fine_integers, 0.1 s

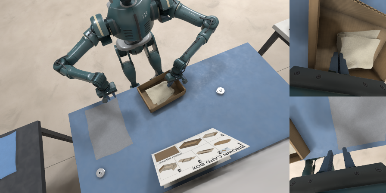R 412 -318 932, 0 0 -100, 0 -100 0, 28. L 438 79 810, 3 -31 -95, 9 -95 31, 3. Base. Camera 900 -186 1776, -43 6 -90, 38 92 -11
41240,-31753,93152,-31395,11,-23,2824,43795,7869,80994,28231,1352,215,272,0,0,0

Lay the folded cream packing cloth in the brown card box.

41240,-31751,93155,-31394,9,-24,5024,43800,7878,81191,28157,1359,148,2172,4,13,0
